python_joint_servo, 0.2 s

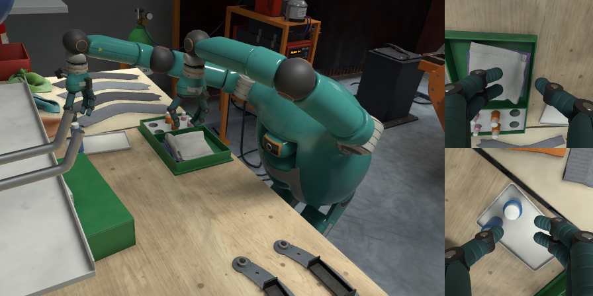R joints 118 66 -64 47 -96 107 -25, 643 -414 109, 5 -7 -100, -84 -55 0, 37, tips 0 -28 145, 12 27 147, -12 26 147. L joints 153 29 -88 81 -57 84 76, 427 -126 154, 8 -6 -99, 99 -12 9, 39, tips 0 29 145, 12 -28 146, -12 -28 146. Torso joints 376. Base. Camera 978 697 654, -56 -66 -51, -79 61 7
right.servo_j([2.055, 1.150, -1.120, 0.828, -1.683, 1.862, -0.444])
right.gripper.move(0.037)
right.move_thumb(0.000, -0.028, 0.145)
right.move_index(0.012, 0.027, 0.147)
right.move_middle(-0.012, 0.026, 0.147)
left.servo_j([2.665, 0.502, -1.530, 1.413, -1.003, 1.474, 1.320])
left.gripper.move(0.039)
left.move_thumb(0.000, 0.029, 0.145)
left.move_index(0.012, -0.028, 0.146)
left.move_middle(-0.012, -0.028, 0.146)
torso.move(0.376)
base.move(0.000, 0.000, 0.000)

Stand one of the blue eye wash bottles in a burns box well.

right.servo_j([2.083, 1.083, -1.144, 0.681, -1.726, 1.829, -0.527])
right.move_thumb(0.000, -0.027, 0.145)
left.move_thumb(0.000, 0.028, 0.145)
left.move_index(0.012, -0.027, 0.146)
